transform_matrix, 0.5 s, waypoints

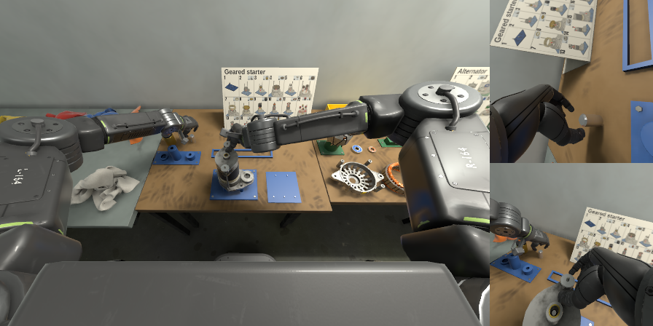R 477 56 206, 0 50 -87, 100 -1 0, 20, tips 13 17 104, 12 62 105, 6 36 62, -8 34 55, -18 33 49. L 665 252 67, 23 29 -93, -79 62 0, 21, tips 13 -16 104, 13 -63 106, 5 -37 63, -8 -34 56, -18 -33 50. Base. Head 0 56. Camera 126 1 621, 56 0 -83, 0 -100 0
right matrix: 0.015 1.000 0.003 0.477 0.866 -0.015 0.500 0.056 0.500 -0.005 -0.866 0.206; gripper: 0.020; thumb: 0.013 0.017 0.104; index: 0.012 0.062 0.105; middle: 0.006 0.036 0.062; ring: -0.008 0.034 0.055; little: -0.018 0.033 0.049
left matrix: -0.571 -0.787 0.234 0.665 -0.730 0.617 0.293 0.252 -0.375 -0.004 -0.927 0.067; gripper: 0.021; thumb: 0.013 -0.016 0.104; index: 0.013 -0.063 0.106; middle: 0.005 -0.037 0.063; ring: -0.008 -0.034 0.056; little: -0.018 -0.033 0.050
base: 0.000 0.000 0.000
head: 0.000 0.978

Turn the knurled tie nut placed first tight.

right matrix: -0.376 0.900 -0.219 0.480 0.779 0.435 0.451 0.055 0.501 -0.001 -0.865 0.204; thumb: 0.013 0.016 0.104; middle: 0.006 0.037 0.061; little: -0.018 0.033 0.050
left matrix: -0.571 -0.787 0.234 0.665 -0.731 0.617 0.292 0.252 -0.374 -0.004 -0.927 0.067; thumb: 0.012 -0.016 0.104
head: 0.001 0.976
